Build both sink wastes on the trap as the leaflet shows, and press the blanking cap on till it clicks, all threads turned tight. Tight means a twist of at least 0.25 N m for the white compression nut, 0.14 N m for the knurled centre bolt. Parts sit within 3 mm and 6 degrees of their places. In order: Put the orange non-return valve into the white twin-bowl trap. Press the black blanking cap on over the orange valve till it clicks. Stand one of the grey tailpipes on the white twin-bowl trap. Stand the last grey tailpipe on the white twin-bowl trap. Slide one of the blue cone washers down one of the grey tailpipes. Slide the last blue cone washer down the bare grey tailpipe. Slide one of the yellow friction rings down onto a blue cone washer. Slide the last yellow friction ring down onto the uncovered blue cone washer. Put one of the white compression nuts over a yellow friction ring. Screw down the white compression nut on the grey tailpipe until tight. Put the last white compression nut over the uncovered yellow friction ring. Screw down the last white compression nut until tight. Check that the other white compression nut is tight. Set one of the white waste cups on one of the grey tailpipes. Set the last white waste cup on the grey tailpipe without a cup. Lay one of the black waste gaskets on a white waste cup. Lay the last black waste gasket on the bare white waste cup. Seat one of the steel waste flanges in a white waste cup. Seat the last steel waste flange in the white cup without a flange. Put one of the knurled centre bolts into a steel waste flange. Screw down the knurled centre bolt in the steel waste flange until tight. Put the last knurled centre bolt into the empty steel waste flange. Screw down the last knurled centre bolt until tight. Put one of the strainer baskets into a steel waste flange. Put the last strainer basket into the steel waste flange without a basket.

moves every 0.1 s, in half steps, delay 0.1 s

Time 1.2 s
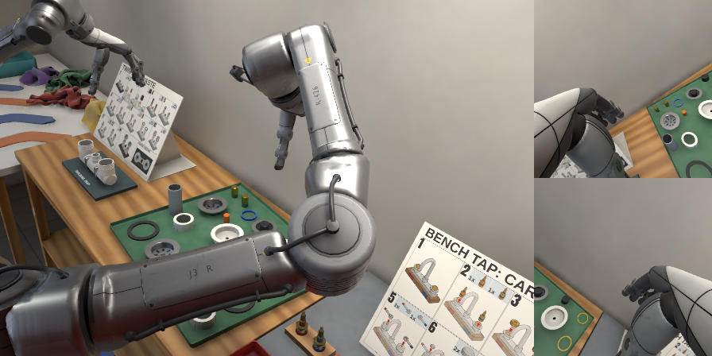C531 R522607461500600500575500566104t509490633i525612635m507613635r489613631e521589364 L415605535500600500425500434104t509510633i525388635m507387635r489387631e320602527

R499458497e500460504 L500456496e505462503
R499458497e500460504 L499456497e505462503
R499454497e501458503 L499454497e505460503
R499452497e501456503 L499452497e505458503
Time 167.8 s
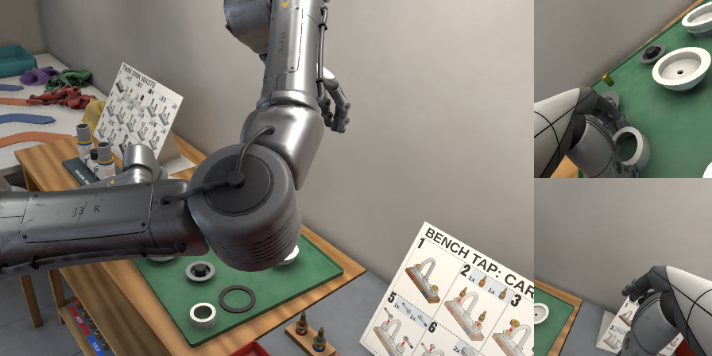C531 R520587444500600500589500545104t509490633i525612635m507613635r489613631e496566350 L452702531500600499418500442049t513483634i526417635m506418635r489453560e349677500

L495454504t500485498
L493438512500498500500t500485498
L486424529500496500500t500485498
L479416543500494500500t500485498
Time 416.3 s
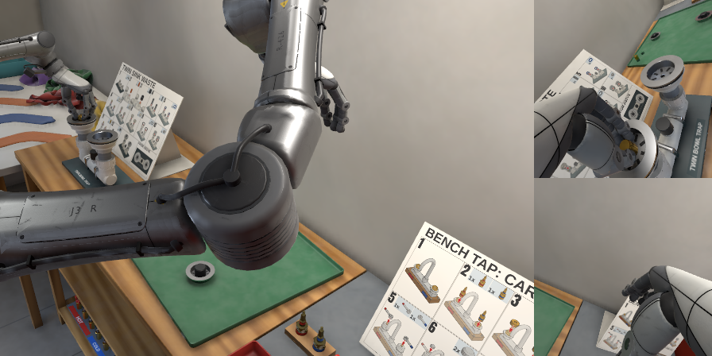C531 R520586444500600500589500545104t509490633i525612635m507613635r489613631e496566350 L361661612501600500400501509010t516464634i526438636m506437635r489453560e294604542

L500496500499586502500t501486496
L501496498499560502500t501486496i498508497
L501496498499528502500t501486496i498509497
Lt501486496
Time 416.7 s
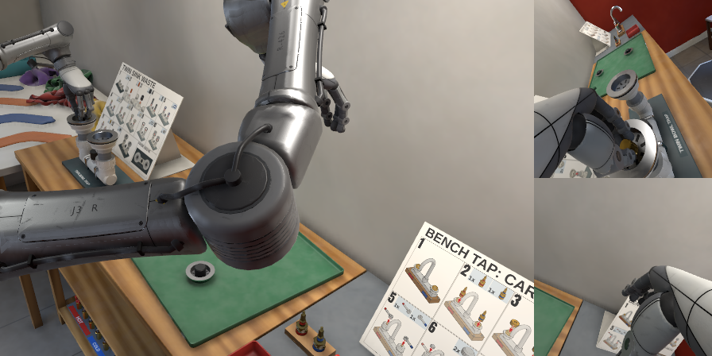C531 R520587444500600500589500545104t509490633i525612635m507613635r489613631e496566350 L361661612501600500422501563010t516463634i526437636m506436635r489453560e313606551

Lt501486496
Lt500488496i498508497m500507497
Lt500494499i499504499m500503499
L501494498500498500500t500501500i500499500m500499500
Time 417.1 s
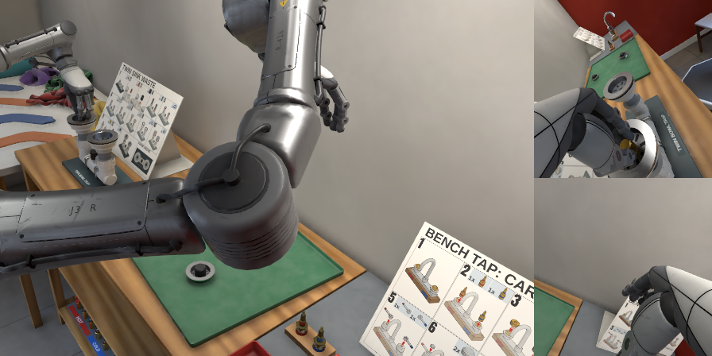C531 R520586444500600500589500545104t509490633i525612635m507613635r489613631e496566350 L361661612500600499424501565010t516463634i526437636m506436636r489453560e314606551

L501494498500494500500
L502494496500490500500i500499500m500499500
L500494496500472500500t500500499m500499500
L498496495500446500500t500501500i499499500m500498500
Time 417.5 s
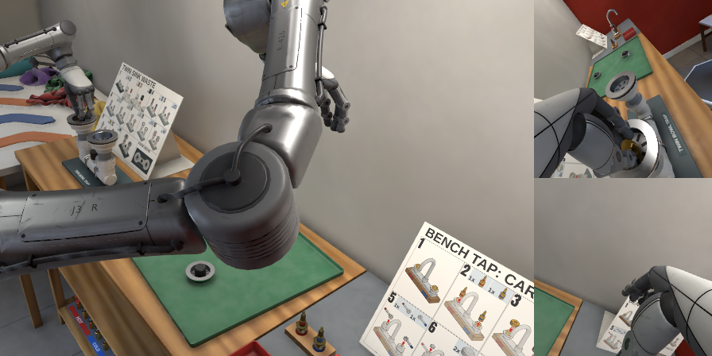C531 R520587444500600500589500545104t509490633i525612635m507613635r489613631e496566350 L361661612500600499422500562014t516465635i526435636m506435636r489453560e313606551

L497496494500422500500t499505499i499494499m500495499r500501502
L497496494501408498500i499493499m500495500r500502505e401478452
L497496494503404499500i500496499m500497500r500501506
L497498496503402499500t500500501r500501506
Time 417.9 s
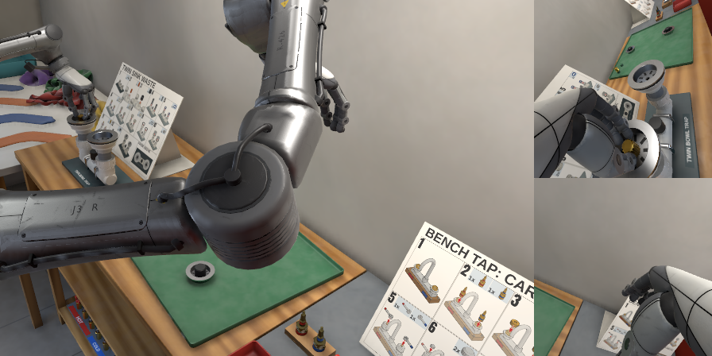C531 R520586444500600500589500545104t509490633i525612635m507613635r489613631e496566350 L361661612499600499401499517023t515469634i525430636m506431635r489454562e296603544

L499498497501404498500t500499501i500501500r500501505
L500498496502410496500i500501500r500502504
L501500494502414496500t500499500r500501503e468500476
L501500494501412498500e480566478
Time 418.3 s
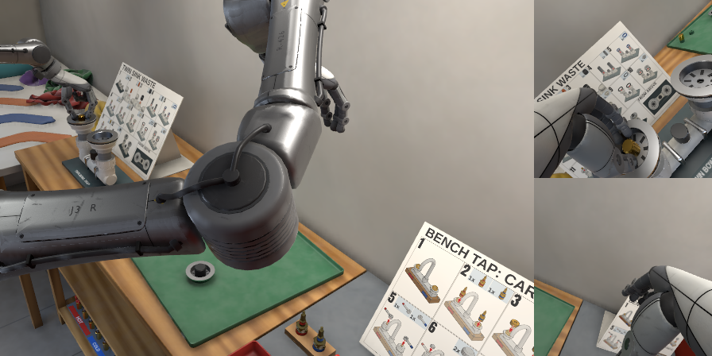C531 R520587444500600500589500545104t509490633i525612635m507613635r489613631e496566350 L360660613499600499413498450024t515470635i525429635m506430635r489456569e283593536

L500500496503406499500e498586487
L501498498503402499500
L501498498503400499500
L501498498502400501500
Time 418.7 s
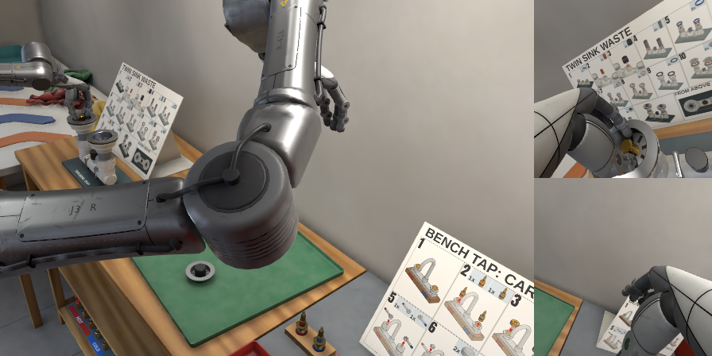C531 R520586444500600500589500545104t509490633i525612635m507613635r489613631e496566350 L361661612500600499462499408023t515469635i525430635m506430635r489456571e281605533

L501498498504406502500t501496500i500503500m500503500
L499498497503414504500t501494500i500505500m500505500
L497498496501432503500t501494500
L497498496499458502500t500499500i500505500m500505500
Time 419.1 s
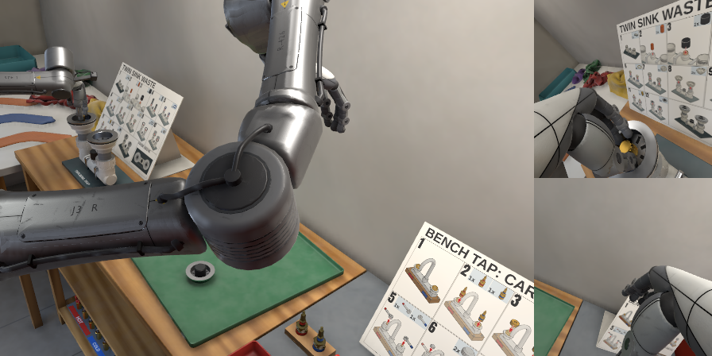C531 R520587444500600500589500545104t509490633i525612635m507613635r489613631e496566350 L361661612501600500528500404018t516467635i525432635m506433635r489456571e291612539

L496498498499480502500i500505500m500505500e525498516
Li500505500m500501500
L499496497502502501500t501497499i500501500m500501499
L500498496500510500500t501491498i499501499m500503498
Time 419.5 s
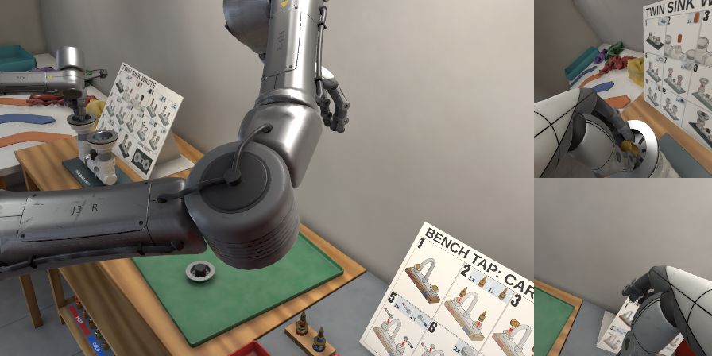C531 R520587444500600500589500545104t509490633i525612635m507613635r489613631e496566350 L361661612500600500546500411014t516467635i526437636m506437636r489456571e296613541

L500498496500522500500t502486496i499503498m500506497r500500497
L499496497500542500500t501487497i499505498m500506498
L499496497500562500500t501488497r500500497
L497498496500582500500t501488497m500506498r500500497
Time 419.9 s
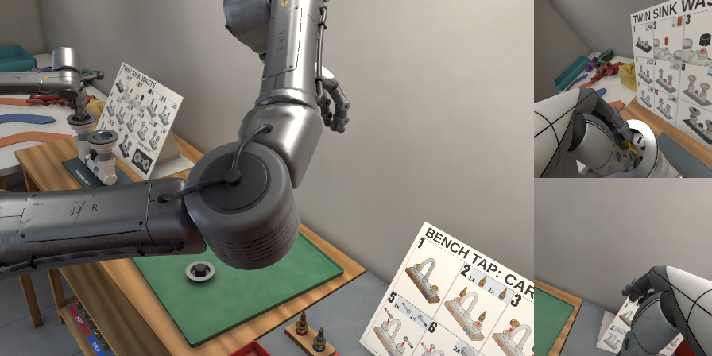C531 R520587444500600500589500545104t509490633i525612635m507613635r489613631e496566350 L361661612500600500531500405011t516465634i525438635m506437635r489456569e292612539

L497498496501594498500t501486496i499505498m500507497r500500497e448470469
L497498496501600498500t501485495i499506498m500508497r500500497
L498498499501600498500t501485495r500499497
L498498499501594498500t501485495r500499497
